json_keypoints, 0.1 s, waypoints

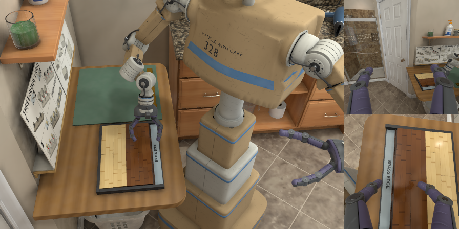R 328 -179 70, 34 27 -90, 74 -67 7, 79, tips 0 -52 146, 0 44 145. L 371 377 467, 65 -76 -7, -76 -65 2, 126, tips 0 75 146, 0 -74 147. Base. Camera 952 498 1119, -54 -46 -71, -66 75 1
{"right": {"points": [286.9, -211.9, 178.2, 291.1, -145.9, 66.5, 364.2, -212.7, 73.9], "thumb": [0.0, -52.2, 146.1], "index": [0.0, 43.7, 145.2]}, "left": {"points": [293.2, 468.7, 475.0, 315.1, 330.1, 468.5, 426.3, 424.9, 465.0], "thumb": [0.0, 74.6, 146.0], "index": [0.0, -74.1, 146.5]}, "base": [0.0, 0.0, 0.000]}

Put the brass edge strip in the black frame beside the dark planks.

{"right": {"points": [243.2, -310.4, 179.7, 244.3, -242.4, 74.2, 298.7, -292.2, 68.6], "thumb": [0.0, -38.9, 138.9], "index": [0.0, 31.9, 130.9]}, "left": {"points": [293.3, 468.8, 475.1, 315.4, 330.2, 468.3, 426.4, 425.1, 465.0]}}
